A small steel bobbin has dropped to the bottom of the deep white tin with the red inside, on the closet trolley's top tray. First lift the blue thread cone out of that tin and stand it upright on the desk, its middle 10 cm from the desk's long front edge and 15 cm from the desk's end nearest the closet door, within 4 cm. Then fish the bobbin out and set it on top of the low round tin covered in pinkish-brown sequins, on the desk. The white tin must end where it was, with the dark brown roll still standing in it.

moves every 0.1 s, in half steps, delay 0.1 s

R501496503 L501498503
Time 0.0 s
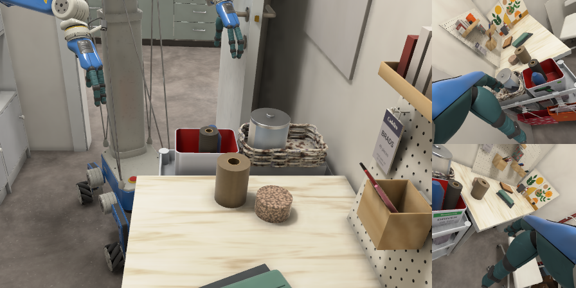C531 R426612508500600500549500413096t515488623i521606624m504606625e339553567 L515598569500600500451500587096t515512623i521394624m504394625e506575670

B501497504
B504488514
B509475529
B513462544
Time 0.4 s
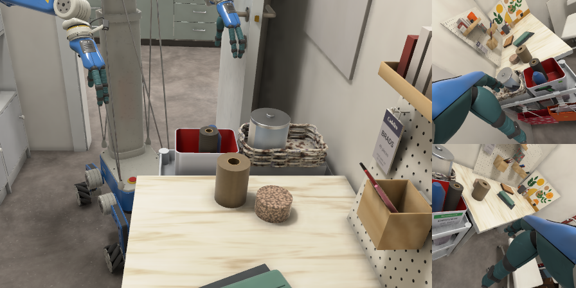C531 R428612507500600499551500414096t515488623i521606624m504606625e339553564 L516598570500600500449500586096t515512623i521394624m504394625e504575670

B517452556
B521445565
B523441571
B525438575
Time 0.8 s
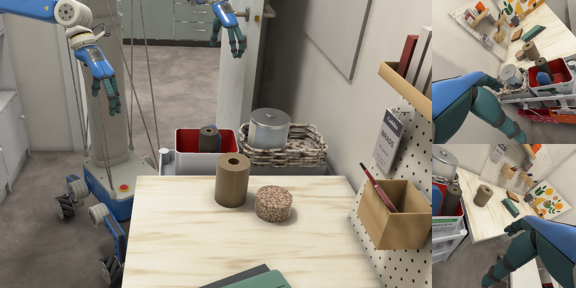C531 R437612492500600500565500424096t515488623i521606624m504606625e340553537 L513598568500600500435500576096t515512623i521394624m504394625e488575666

R503498502 B524438575
B523442570
B520448563
B518455555
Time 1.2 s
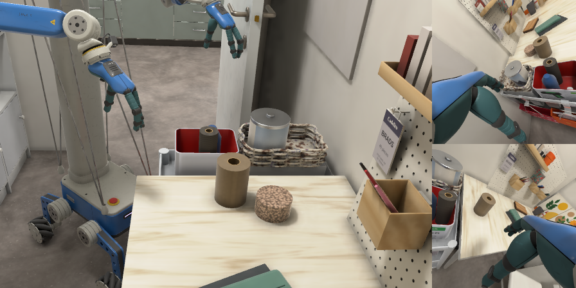C531 R452613475500600500579500439096t515488623i521606624m504606625e349553500 L510598566500600501421500561096t515512623i521394624m504394625e466575657

B513466542
B508477528
B503489513
hold
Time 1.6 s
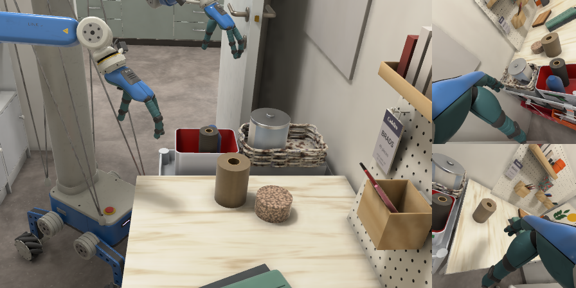C531 R462613468500600501585500448096t515488623i521606624m504606625e358553479 L510598564500600501415500552096t515512623i521394624m504394625e454575650

hold
hold
hold
hold
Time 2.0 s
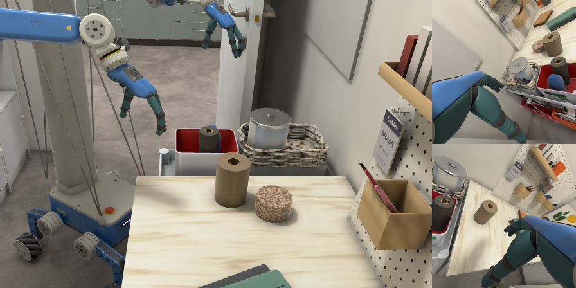C531 R463612470500600500586500448096t515488623i521606624m504606625e359553478 L511598567500600500415500552096t515512623i521394624m504394625e453575650

hold
hold
hold
hold
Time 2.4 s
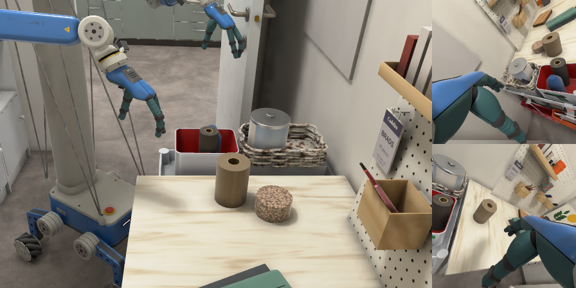C531 R462613468500600500585500448096t515488623i521606624m504606625e358553478 L510598565500600500415500552096t515512623i521394624m504394625e453575649

hold
R514500520500498500500t500504501i500496501m500495500
R529506537500496500500t500512501i500488501m500488500
R550514563500492500500t500510501i500486501m500488500
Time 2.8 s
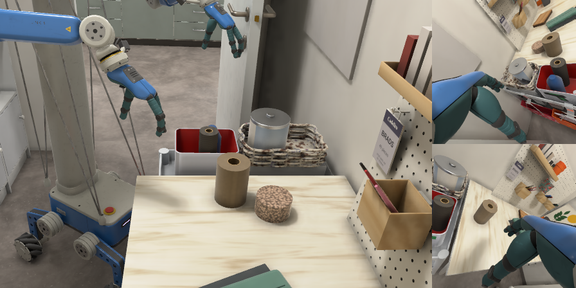C531 R464613470500600500586500449096t515490624i521603625m504603625e359553478 L510598566500600500415500552096t515512623i521394624m504394625e453575649

R563518578500490500500t500507501i500494500m500501500
R575520592500490500500t500511501i500495501m500497500
R578520594500490500500t500504500i500498500m500495500
R577522596498488499500m500495500
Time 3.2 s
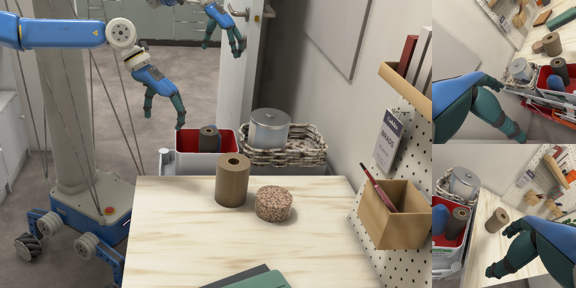C531 R476617485500600500589500454075t515503625i521591626m504596625e369561483 L510598566500600500415500552096t515512623i521394624m504394625e453575649

R577522593498488499500i500502500m500499500e580530537
R575522592500488500500t501516499i500491500m500494499e582524538
R577520593500490500500t500499500i500501500m500499500e584520542
R575522592500490500500t500511500i500493500m500495500
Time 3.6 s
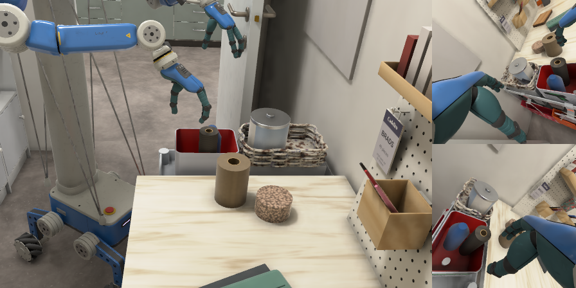C531 R491622503500600500592500461063t516510625i521587626m504590625e385567491 L510598566500600500415500552096t515512623i521394624m504394625e453575649

R573528591500490500500t499492499i500504499m500501500
R561546577501490498500t500494499m500501500
R546562559501492498500
R525562532i500502500
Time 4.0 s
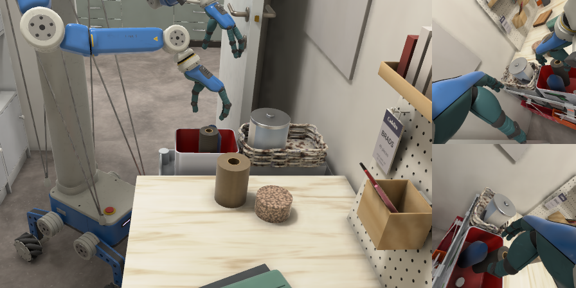C531 R504629519500600500594500467069t515505624i521589625m504590625e400570501 L511598566500600500415500552096t515512623i521394624m504394625e453575649

R509548512
R499528502
hold
hold
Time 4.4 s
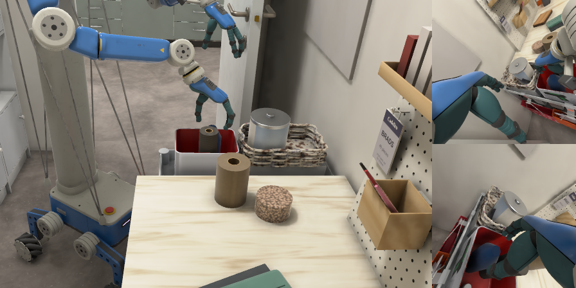C531 R507638522500600500595500468072t515503624i521591625m504591625e405571506 L510598566500600500415500552096t515512623i521394624m504394625e453575649

hold
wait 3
R497494498
hold
hold
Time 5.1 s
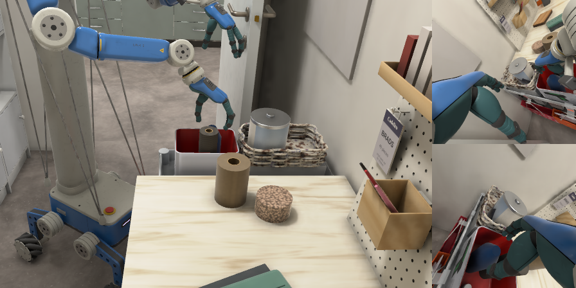C531 R507637522500600500595500468072t515503624i521591625m504591625e405571506 L510598566500600500415500552096t515512623i521394624m504394625e453575649

hold
R497512501
R496528502
R495544501
R497548501
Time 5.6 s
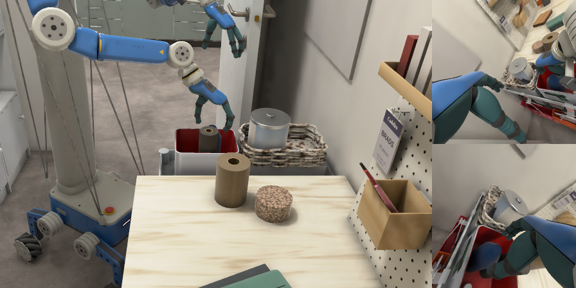C531 R506640522500600500595500468072t515503624i521591625m504591625e405571506 L510598566500600500415500552096t515512623i521394624m504394625e453575649

R497548501
R497546501t500504500i500496500m500496500
R499538502t500507500i500497500m500498500e517498510
R498530499t500503500i500497500m500497500
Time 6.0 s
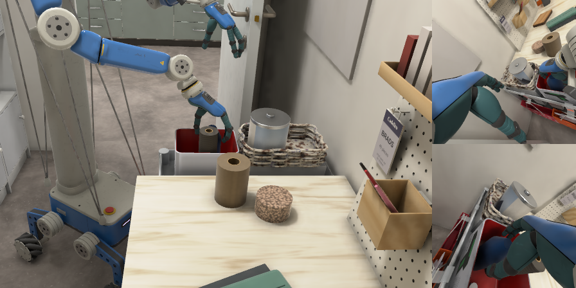C531 R506649522500600500595500468071t515504624i521590625m504590625e407572510 L510598566500600500415500552096t515512623i521394624m504394625e453575649

R498514499t500508500i500496500m500498500
R498504499t500499500i500499500
hold
Rt500505500i500495500m500495500
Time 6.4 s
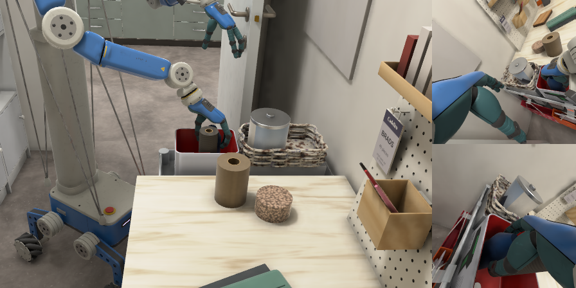C531 R506654522500600500595500468061t515510624i521586625m504587625e408572511 L510598566500600500415500552096t515512623i521394624m504394625e453575649

Rt500506500i500495500
Ri500495500m500495500
Rt500499500i500501500m500495500
Rm500495500
Rt500505500i500497500m500499500
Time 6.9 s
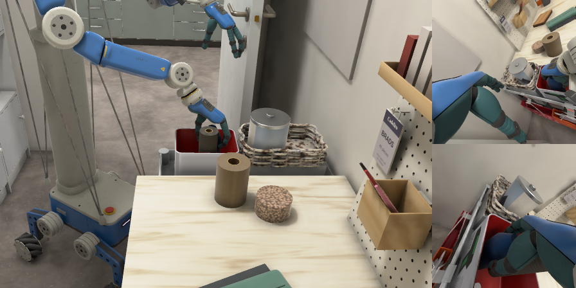C531 R506654522500600500595500468056t515511624i521584625m504581625e408572511 L510598566500600500415500552096t515512623i521394624m504394625e453575649

Rt500514499i500492499m500498499
Rt501521498i500487499m500496499
Rt501521497m500494499
Rt501521497i499486499m500492499
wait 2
R501476503
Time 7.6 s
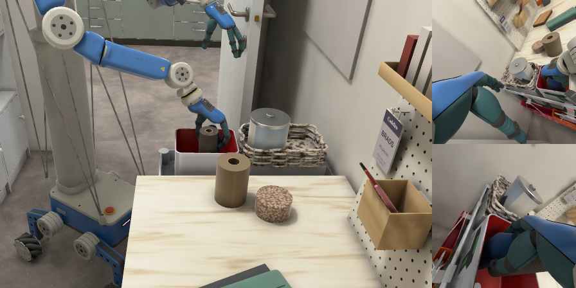C531 R506654522500600500595500468053t515513624i521582625m504580625e408572511 L510598566500600500415500552096t515512623i521394624m504394625e453575649

R502454504
R506422506
R505404503
R503388502
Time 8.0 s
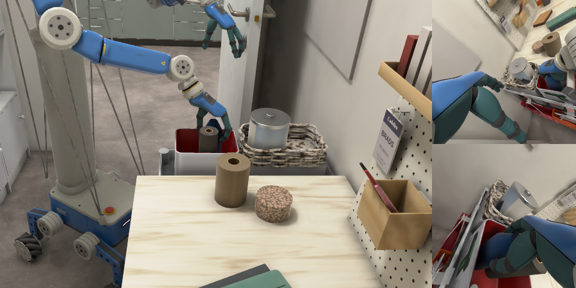C531 R507647522500600500595500468053t515513624i521582626m504580626e407572509 L511598566500600500415500552096t515512623i521394624m504394625e453575649

R499382502e493490465
R497380501e499488467
R499378502e506486471
R499384502e512486477
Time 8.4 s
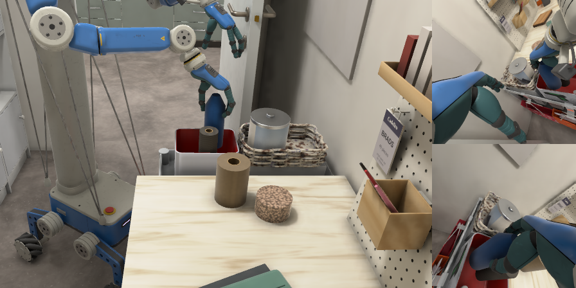C531 R507625522500600500595500468053t515513624i521582626m504580626e405570503 L510598566500600500415500552096t515512623i521394624m504394625e453575649

R499394502
R497418501
R497442501
R497468501
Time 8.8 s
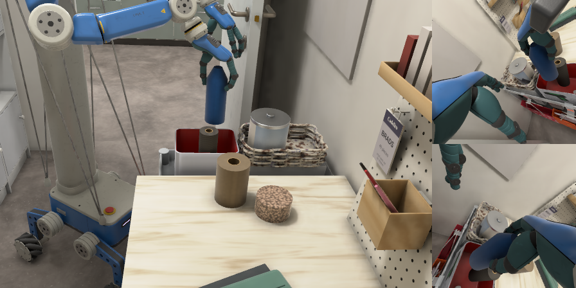C531 R508606523500600500595500468053t515513624i521582626m504580626e407568499 L510598566500600500415500552096t515512623i521394624m504394625e453575649

hold
hold
hold
R492496479500494500500
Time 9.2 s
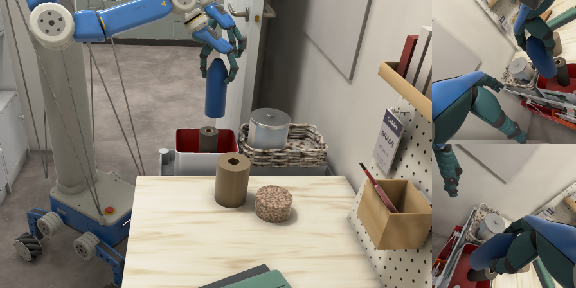C531 R507602523500600500595500468053t515513624i521582626m504580626e407567499 L510598566500600500415500552096t515512623i521394624m504394625e453575649

R481496454500488500500
R470496419500482500500
R463498400500476500500
R457496382500474500500
